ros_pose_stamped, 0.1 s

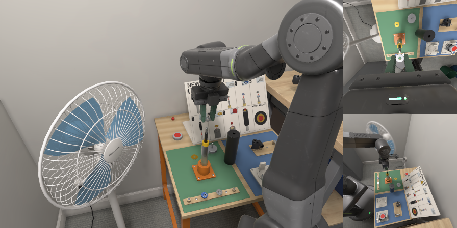R 355 -278 289, 0 0 -100, -77 -63 0, 23. Base. Camera 167 347 765, 38 -72 -58, -89 -45 -3
pose: {position: {x: 0.3548, y: -0.2776, z: 0.2889}, orientation: {x: 0.904, y: -0.428, z: 0.001, w: 0.000}}
gripper: {position: 0.0228}
base: {forward: 0.0000, left: 0.0000, turn_left: 0.000}

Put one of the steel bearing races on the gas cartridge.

pose: {position: {x: 0.3555, y: -0.2776, z: 0.2852}, orientation: {x: 0.904, y: -0.428, z: 0.001, w: 0.000}}
gripper: {position: 0.0002}
base: {forward: 0.0001, left: -0.0001, turn_left: 0.000}
